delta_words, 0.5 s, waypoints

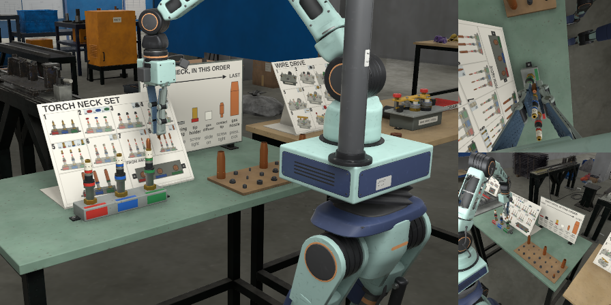R -192 371 1547, 0 100 0, 69 0 -73, 11. Base. Camera 586, 0 28 96, 100 0 0

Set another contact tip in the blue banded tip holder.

R left 96 down 14 near 52 ccw 16 close 11 B500500500
